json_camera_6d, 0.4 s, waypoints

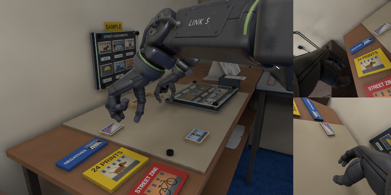R 79 10 893, 3 94 33, -99 -1 12, 31, tips 12 17 104, 20 61 105, 5 61 105, -8 34 56, -18 33 50. L -41 43 474, 2 95 32, 95 8 -29, 25, tips 12 -20 104, 20 -58 106, 5 -59 105, -8 -34 55, -18 -33 50. Base. Camera 394, -2 -95 -32
{"right": {"position": [0.079, 0.010, 0.893], "rotation": [-0.119, 0.329, -0.937, -0.993, -0.013, 0.121], "gripper": 0.031, "thumb": [0.012, 0.017, 0.104], "index": [0.020, 0.061, 0.105], "middle": [0.005, 0.061, 0.105], "ring": [-0.008, 0.034, 0.056], "little": [-0.018, 0.033, 0.050]}, "left": {"position": [-0.041, 0.043, 0.474], "rotation": [0.301, -0.313, 0.901, 0.953, 0.079, -0.291], "gripper": 0.025, "thumb": [0.012, -0.020, 0.104], "index": [0.020, -0.058, 0.106], "middle": [0.005, -0.059, 0.105], "ring": [-0.008, -0.034, 0.055], "little": [-0.018, -0.033, 0.050]}, "base": [0.000, 0.000, 0.000]}

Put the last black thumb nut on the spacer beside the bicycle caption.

{"right": {"position": [0.074, 0.077, 0.736], "rotation": [-0.023, 0.324, -0.946, -0.999, 0.019, 0.030], "gripper": 0.032, "thumb": [0.012, 0.017, 0.105], "index": [0.020, 0.062, 0.105], "middle": [0.005, 0.062, 0.105], "ring": [-0.008, 0.034, 0.056], "little": [-0.017, 0.033, 0.049]}, "left": {"position": [-0.041, 0.043, 0.474], "rotation": [0.301, -0.313, 0.901, 0.953, 0.079, -0.291], "gripper": 0.025, "thumb": [0.012, -0.020, 0.104], "index": [0.020, -0.058, 0.106], "middle": [0.005, -0.059, 0.105], "ring": [-0.008, -0.034, 0.055], "little": [-0.018, -0.033, 0.050]}, "base": [0.000, 0.000, 0.000]}
